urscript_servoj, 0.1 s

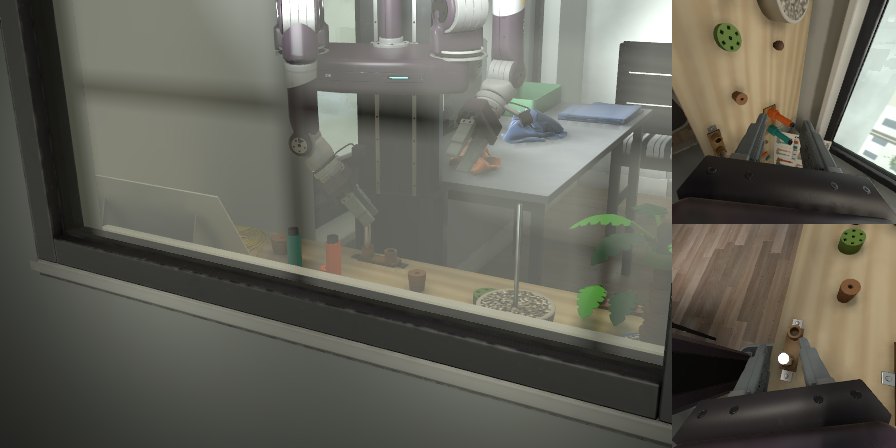R joints -19 39 86 62 109 41 -8, 250 24 108, -8 63 -78, 99 12 0, 42. L joints 45 -9 90 99 -71 -48 -89, 334 242 275, 67 -32 -67, 61 -28 74, 46. Torso joints 975. Base. Camera 2035 540 766, -89 -30 -34, -30 95 -3
servoj([-0.3375, 0.6724, 1.4938, 1.0759, 1.9023, 0.7101, -0.1449]) # right
rq_move(141) # right
servoj([0.7890, -0.1601, 1.5717, 1.7216, -1.2357, -0.8358, -1.5601]) # left
rq_move(130) # left
set_torso([0.975])
set_base([0.000, 0.000, 0.0000])

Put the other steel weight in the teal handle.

servoj([-0.3394, 0.6760, 1.4921, 1.0739, 1.9028, 0.7095, -0.1429]) # right
rq_move(233) # right
servoj([0.7895, -0.1593, 1.5716, 1.7208, -1.2366, -0.8362, -1.5599]) # left
